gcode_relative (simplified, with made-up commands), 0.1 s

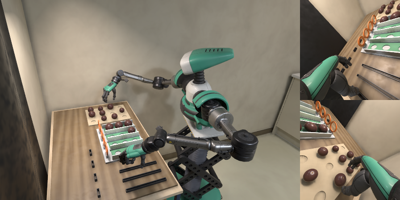R 609 -342 953, 7 6 -100, 75 65 9, 65, tips 15 7 125, 24 87 126, 7 86 125, -10 40 66, -21 39 59. L 465 379 978, 9 -3 -100, -94 34 -10, 71, tips 14 -4 125, 24 -90 126, 7 -89 125, -10 -40 66, -21 -39 59. Base. Camera 501 1096 1681, -13 -88 -45, -99 12 4

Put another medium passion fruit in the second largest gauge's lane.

T1 G91 G1 X0.2 Y0.5 Z-4.7 A0.0 B0.0 C0.0 S64.8
T2 G91 G1 X0.0 Y0.0 Z0.0 A0.0 B0.0 C0.0 S70.9
